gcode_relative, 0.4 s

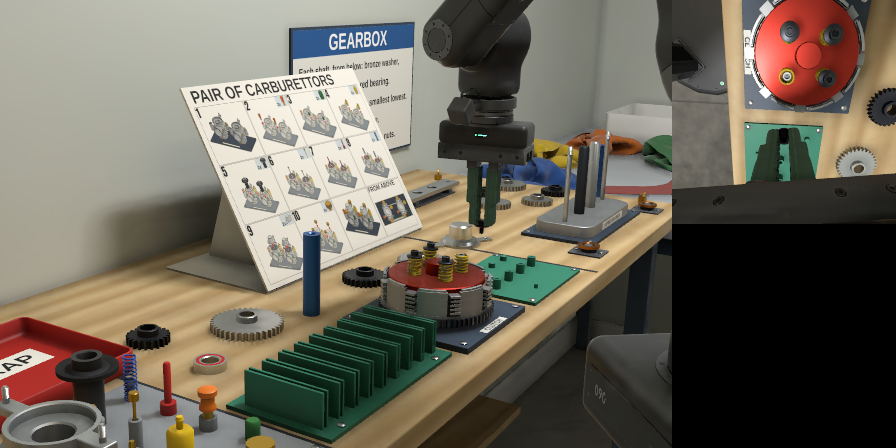R 220 -355 115, -1 0 -100, 84 -54 0, 9. Base. Camera 544 720 394, -12 -96 -26, -99 12 1

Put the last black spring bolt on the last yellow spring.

G91 G1 X28.7 Y33.0 Z8.0 A0.2 B-0.1 C44.4 S0.0
